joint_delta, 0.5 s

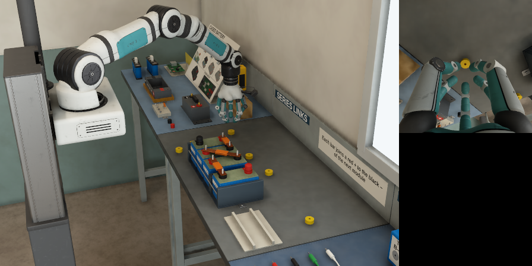R joints -30 72 55 0 52 -149, 664 344 928, 0 0 -100, -100 3 0, 37, tips 0 -29 146, 25 -8 146, 15 21 147, -15 20 147, -25 -8 146. Torso joints 862. Base. Camera -42 -1555 1858, 26 86 -44, 95 -30 -3

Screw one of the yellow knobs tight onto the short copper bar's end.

R498533474496490509499t500503500i500500500m500501500r499501500l500500500
